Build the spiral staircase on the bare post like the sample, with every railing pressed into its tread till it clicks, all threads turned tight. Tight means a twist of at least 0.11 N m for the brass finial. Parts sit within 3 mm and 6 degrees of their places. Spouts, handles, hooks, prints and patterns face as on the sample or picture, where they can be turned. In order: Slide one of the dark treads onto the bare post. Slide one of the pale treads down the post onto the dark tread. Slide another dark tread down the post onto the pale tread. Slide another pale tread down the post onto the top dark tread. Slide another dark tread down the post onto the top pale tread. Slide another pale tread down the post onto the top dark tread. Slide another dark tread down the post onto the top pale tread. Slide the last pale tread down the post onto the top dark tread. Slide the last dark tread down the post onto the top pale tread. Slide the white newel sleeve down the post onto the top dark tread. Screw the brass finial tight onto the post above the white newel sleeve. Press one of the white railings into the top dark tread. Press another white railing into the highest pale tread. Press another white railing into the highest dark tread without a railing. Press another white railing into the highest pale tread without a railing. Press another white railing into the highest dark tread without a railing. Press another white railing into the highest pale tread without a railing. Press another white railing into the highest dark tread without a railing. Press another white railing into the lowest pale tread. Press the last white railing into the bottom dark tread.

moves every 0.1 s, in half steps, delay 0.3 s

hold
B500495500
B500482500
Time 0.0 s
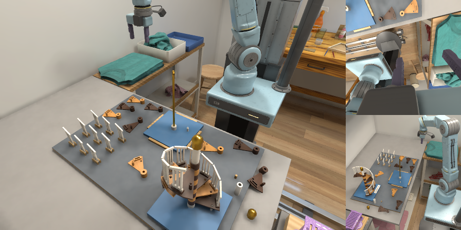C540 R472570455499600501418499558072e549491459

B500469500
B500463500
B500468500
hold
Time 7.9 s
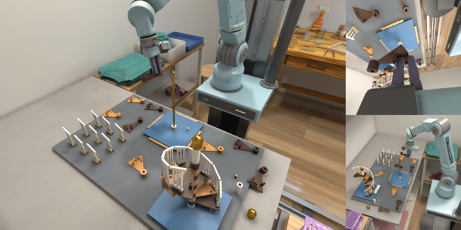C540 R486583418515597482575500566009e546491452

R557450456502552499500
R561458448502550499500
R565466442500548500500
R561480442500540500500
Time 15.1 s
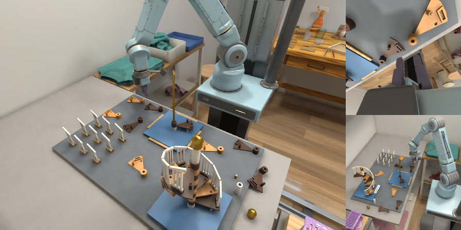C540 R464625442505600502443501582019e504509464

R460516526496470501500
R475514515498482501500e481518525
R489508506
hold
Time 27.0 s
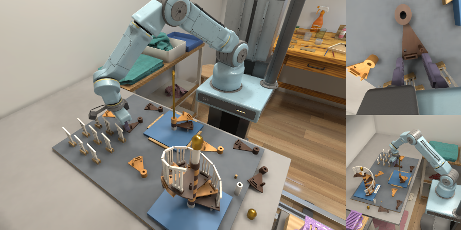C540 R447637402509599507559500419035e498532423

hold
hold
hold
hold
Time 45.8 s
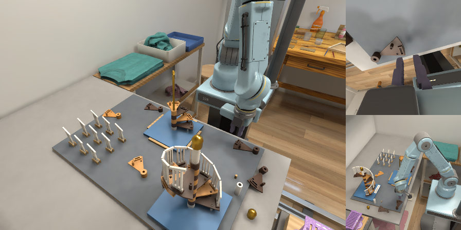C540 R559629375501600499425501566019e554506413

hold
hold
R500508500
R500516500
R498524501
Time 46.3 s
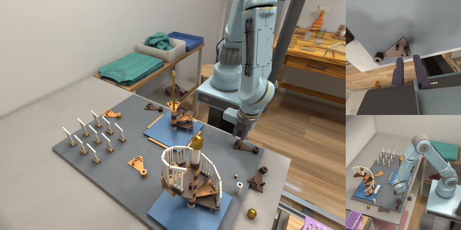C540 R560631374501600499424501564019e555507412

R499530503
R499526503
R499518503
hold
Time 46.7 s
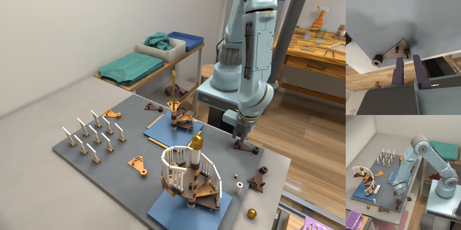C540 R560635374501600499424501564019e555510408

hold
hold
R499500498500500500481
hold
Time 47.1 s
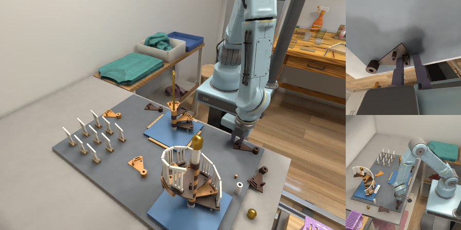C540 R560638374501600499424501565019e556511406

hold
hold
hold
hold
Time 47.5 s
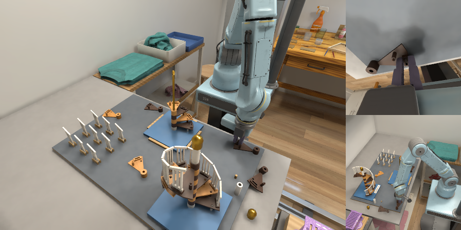C540 R560638374501600499424501565009e556511406

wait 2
R499490503
R497476503
R487458511500502500500e486472540
R474444517500504500500e477462558
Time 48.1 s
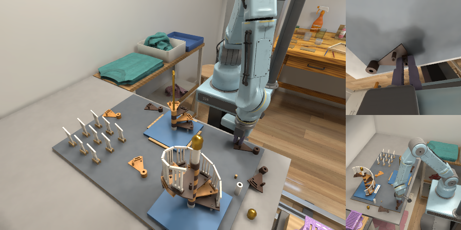C540 R560637374501600499424501565009e555511407

R463424529500506500500e476452580
R456410538500510500500e482444597
R451404542500512500500
R449402542500512500500
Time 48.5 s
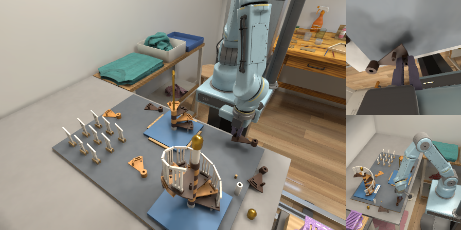C540 R554625378500600499425501567009e552503419

R449404544500512500500
R447404543500512500500
R442406542502512499500
R440410541502514499500
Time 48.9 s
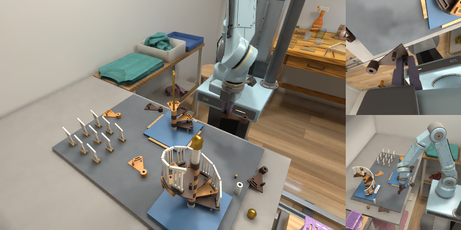C540 R543604387500600499432501573009e553492442

R434414541500516500500
R429418539500516500500
R420426537500516500500
R411434536500516500500
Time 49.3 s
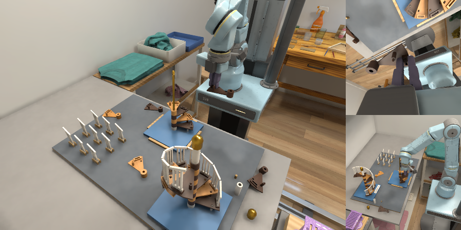C540 R530584397500600499440501580009e560487459

R402446535500518500500
R398460530500518500500
R404476521501514502500
R419490516501510502500
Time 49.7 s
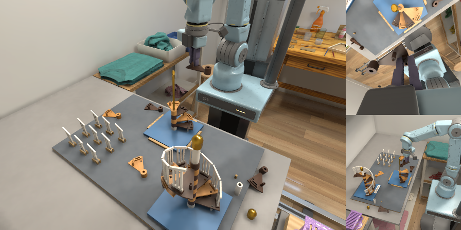C540 R511569405500600499450501587009e561487463

R442504509500508500500
R466510505
R485506501
hold
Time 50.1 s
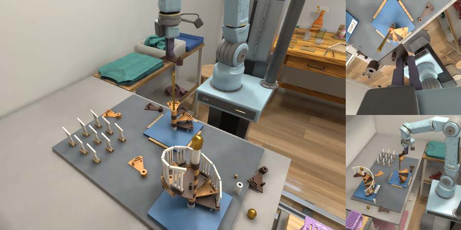C540 R494566409500600499458500591009e553488459

R500500500
hold
R500502500
R500512500
R502524499
R502526499
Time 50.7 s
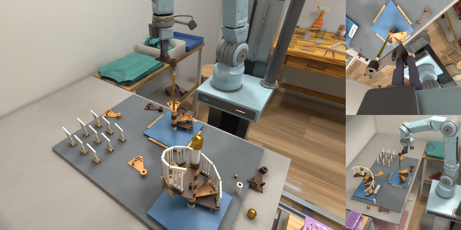C540 R492567409499600499458501591009e551488459

R500522500
R500514500
hold
hold
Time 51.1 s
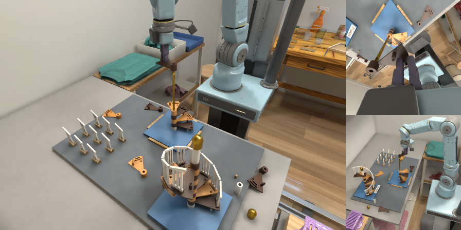C540 R492571409499600499458501591009e550489458

hold
R500512500
R500528500
R500552500
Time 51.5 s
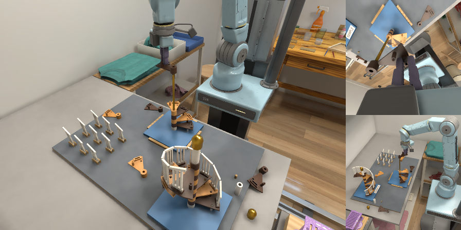C540 R492573409499600499459501591009e550489458

R500572500
R500586500
R500592500
R500592500
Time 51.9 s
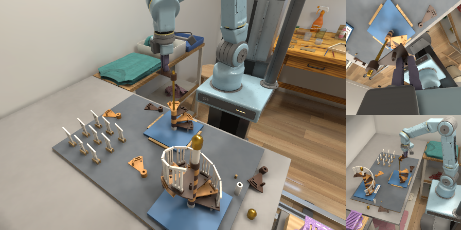C540 R492583409500600499458501591009e546490455

R500586500
R500566500
R500546500
R500530500
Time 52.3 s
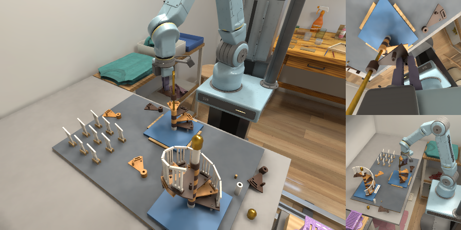C540 R492603409500600499458501591009e536494447

R500520500
hold
R500502500
hold
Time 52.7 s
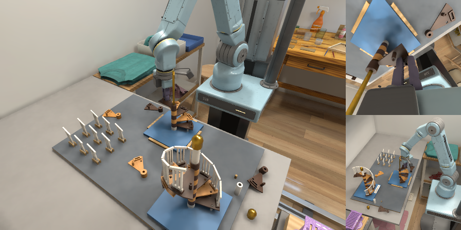C540 R492611409500600499458501591009e532497444

hold
R500500500502500499510
hold
hold
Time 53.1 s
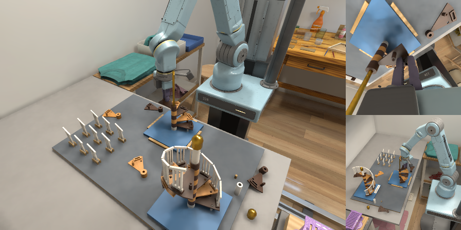C540 R492611409500600499458501591009e532497444

hold
hold
hold
R500488500
R499474498
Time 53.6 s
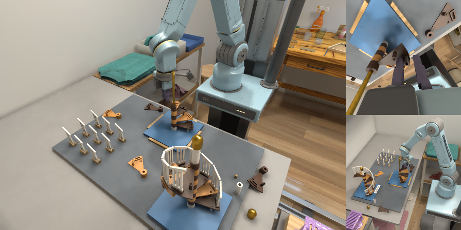C540 R492611409500600500458500591019e532497444

R492462496
R482458491
R458468487
R434484478
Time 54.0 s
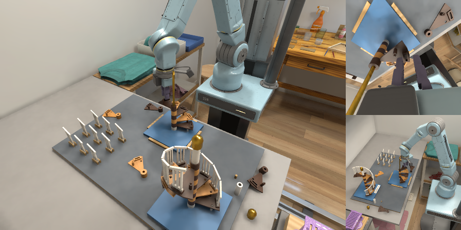C540 R491606408500600500458500591019e534496445

R411508462e437536475
R405524449
R415538435
R436546420499498503500
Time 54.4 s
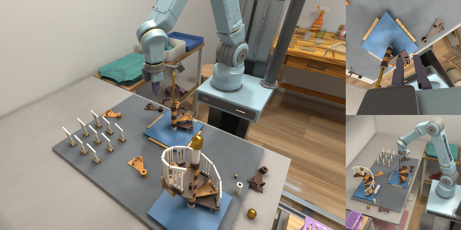C540 R478602403500600500458500591019e527499443

R465552406
R489554396
R507558388500498500500
R517558391
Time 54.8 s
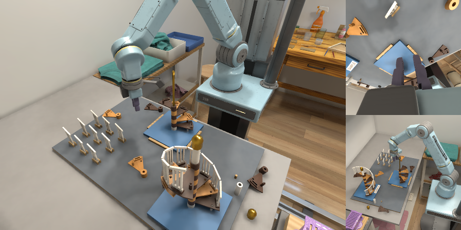C540 R464612387500600500458500591019e514512431

R517556406
R512552422
R504540450
R501528472
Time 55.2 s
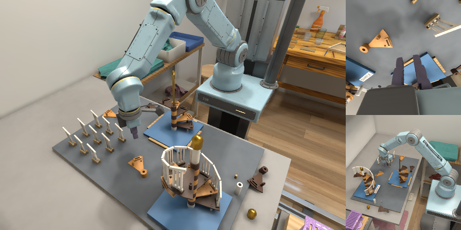C540 R466624364500600500457500590019e511526415

R501514489
hold
hold
R500498500
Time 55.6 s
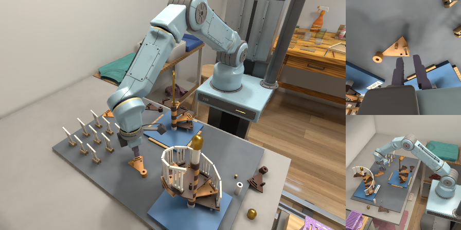C540 R467631357500600500457500590019e510533409

R500500500
R500508500
R500516500
R498526501
R499530503
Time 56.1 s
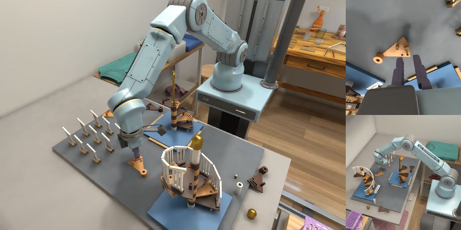C540 R467631357500600499457500590019e510533409

R499526503
R499518503
hold
hold
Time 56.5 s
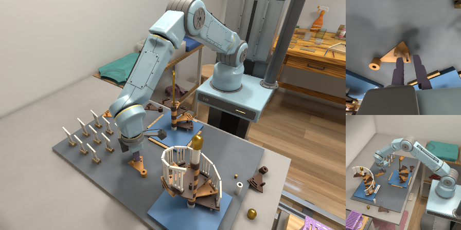C540 R467637357500600500457500590019e509536407

R500500500501500502481
hold
hold
hold
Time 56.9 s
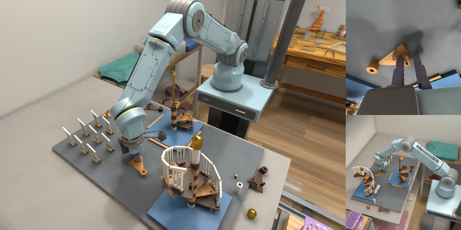C540 R466638357499600500457500590018e509537407

hold
hold
hold
hold
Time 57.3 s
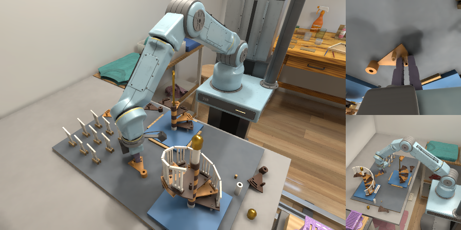C540 R466638357499600500457500590009e509537407

R501488502
R501472504500498500500
R501448515500494500500
R503428527499490498500
R504404537499486498500
R503388541500482500500
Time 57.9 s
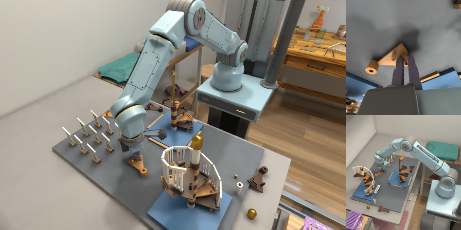C540 R467634358499600500456500590009e510533409

R506380542500480500500
R506380544502480499500
R509382546502478499500
R514382548500478500500
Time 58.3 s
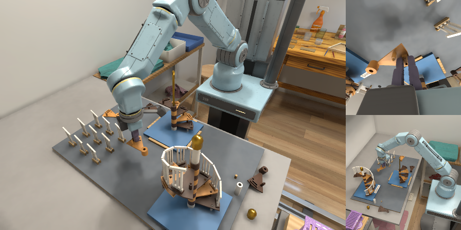C540 R467612366499600499446500584009e515518421

R520388553500480500500
R527394561500480500500
R539408571502478499500
R546422582502478499500
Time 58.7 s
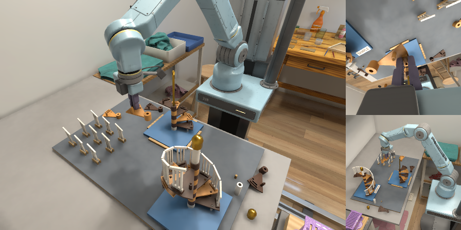C540 R470587376499600499433500574009e524505434

R551450584500482500500
R549476578499486498500
R539494559
R521504533502496499500
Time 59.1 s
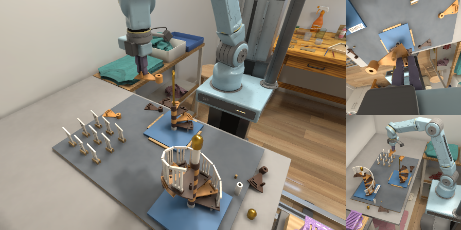C540 R478568392498600500422499563009e538494449

R509506514
hold
hold
hold
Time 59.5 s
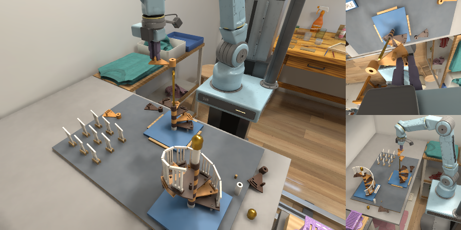C540 R485567403499600500419499559009e545491455

R500514500
R500526500
R497528499
R500524500
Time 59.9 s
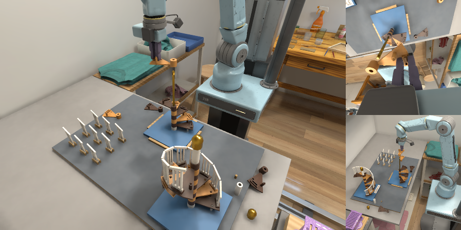C540 R486567403499600500419499559009e545491455

hold
R500504500
hold
hold
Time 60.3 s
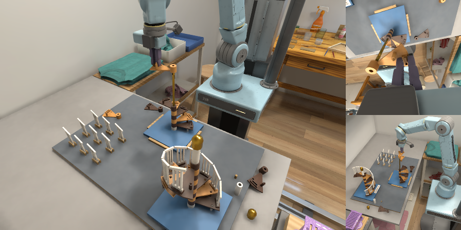C540 R486573403499600500419499559009e543491454

R500514500
R500532500
R500562500
R500584500
R500600500
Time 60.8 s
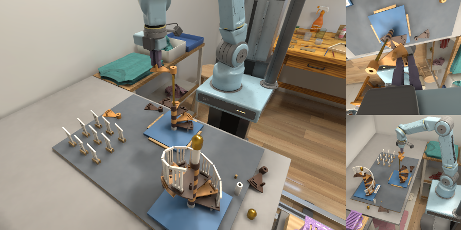C540 R485575403499600500419499558009e542492453

R500598500499500503500e454522477
R500580500
R500560500
R500538500
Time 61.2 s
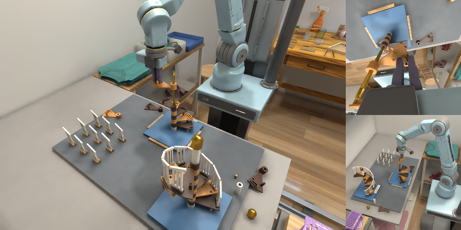C540 R486593403499600500419499558009e534495448

R500522500
R500510500
hold
hold
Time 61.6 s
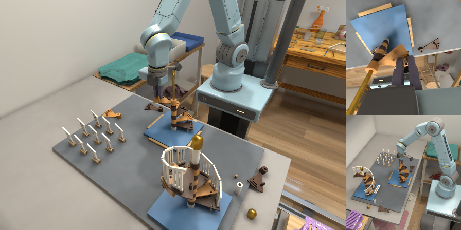C540 R485605403498600499419499558009e529498445

R500500500502500499510
hold
R500500500500500500500
hold
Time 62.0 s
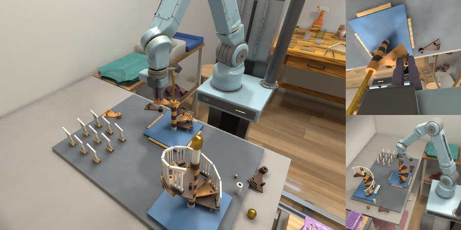C540 R486606403498600499419499559009e529498445

hold
hold
R500488500
R500476500
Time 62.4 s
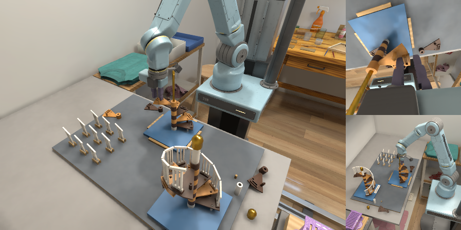C540 R486606403499600500419499559019e529498445

R497472509
R490474522
R480484542
R470498563
